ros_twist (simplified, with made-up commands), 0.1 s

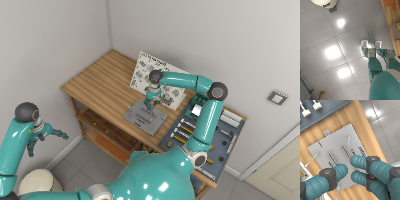R 375 -228 288, 0 0 -100, 0 100 0, 3, tips 0 -12 142, 12 8 144, -12 8 144. L 331 330 408, 0 0 -100, 0 -100 0, 126, tips 0 75 145, 12 -74 147, -12 -74 147. Base. Camera -221 211 1249, 52 -36 -78, -51 -86 6

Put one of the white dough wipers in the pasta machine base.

right_twist: {linear: {x: -0.011, y: -0.100, z: -0.018}, angular: {x: -0.23, y: 0.01, z: 0.16}}
right_gripper: {position: 0.012}
right_thumb: {thumb_x: 0.000, thumb_y: -0.064, thumb_z: 0.032}
right_index: {index_x: 0.000, index_y: 0.063, index_z: 0.026}
right_middle: {middle_x: 0.000, middle_y: 0.063, middle_z: 0.026}
left_twist: {linear: {x: 0.000, y: 0.000, z: 0.000}, angular: {x: 0.00, y: 0.00, z: 0.00}}
left_gripper: {position: 0.126}
left_thumb: {thumb_x: 0.000, thumb_y: 0.000, thumb_z: 0.000}
left_index: {index_x: 0.000, index_y: 0.000, index_z: 0.000}
left_middle: {middle_x: 0.000, middle_y: 0.000, middle_z: 0.000}
cmd_vel: {linear: {x: 0.000, y: 0.000}, angular: {z: 0.00}}
